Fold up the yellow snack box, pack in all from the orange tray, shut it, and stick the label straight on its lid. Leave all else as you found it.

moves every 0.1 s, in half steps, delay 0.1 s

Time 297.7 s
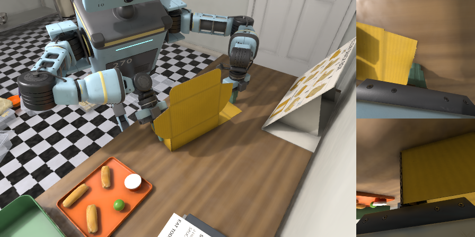C543 R478652389535577447584500555006e391593387 L552656444500600500582500557000e569605519

L497472496
L494464495
L489464492
L483464489e498482486
L485476490500500500500e498484490
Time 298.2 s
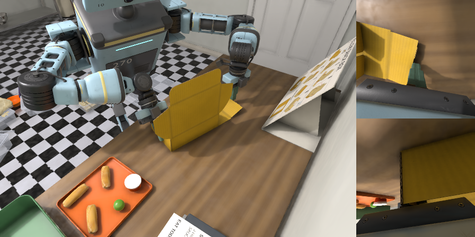C543 R478652389535577447584500555006e391593387 L551650443500600500582500557000e569603517

L507522504e502506510
L527562518e505524525
L518556514e504522522
L498520499498500504500
L489488490492500511500
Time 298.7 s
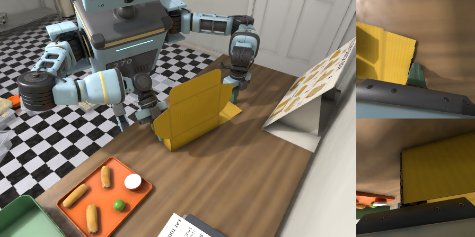C543 R478652389535577447584500555006e390593387 L553656444500600501582500557000e569605519

L490472493485500519500
L485464490483500525500
L476462485482500527500
L465464477486500522500
L457470471490500515500
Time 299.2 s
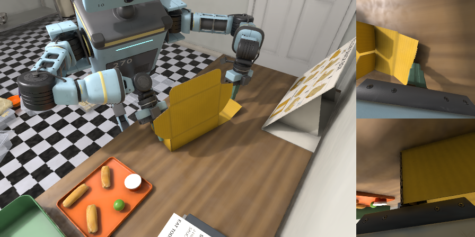C543 R478652389535577447584500555006e390593387 L550649442482598487580522556000e570605524

L452486466492500511500
L457502471495500509500
L477524484504500497500e496502478
L496540498510500485500e495496475
L505544503515502476500
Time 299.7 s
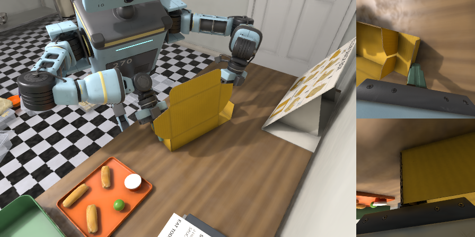C543 R478652389535577447584500555006e390593387 L540647435475595483578530555000e569606518

L505540503519500472500
L504532502519500472500
L502524501515500476500
L501512498507500486500
hold
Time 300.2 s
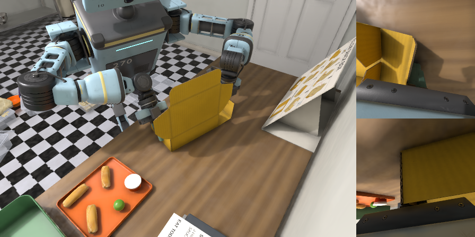C543 R478652389535577447584500555006e391593387 L540656436498600499582502557000e567605509

hold
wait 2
L498502499
L495502497502502501500
hold
L497500496
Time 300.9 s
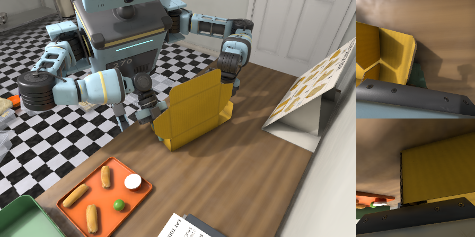C543 R478652389535577447584500555006e390593387 L540656435500600500583500556000e566605507

L497486496
L497472496
L494464495496500503500
L487464491494500508500
L481466488489500517500
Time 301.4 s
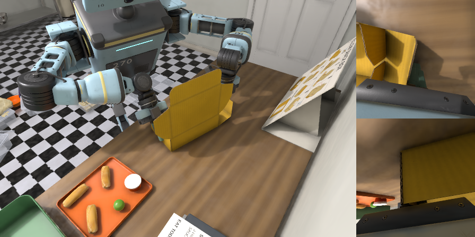C543 R478652389535577447584500555006e391593387 L539651434499600499583501556000e566603507

L475468483484500526500
L471472478479500532500
L462478473478500534500e506510519
L451488468483500529500
L451500468487500520500
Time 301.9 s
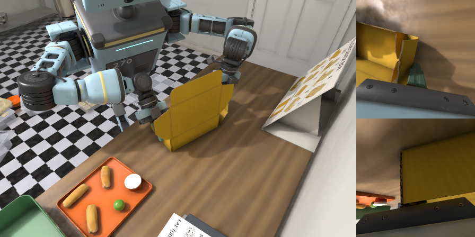C543 R478652389534577447584500555006e390593387 L532642430475595483579530553000e567604511

L489512492494500512500
L535508523494498508500
L558506537490498506500
L553508537490498506500
L532506521494498503500
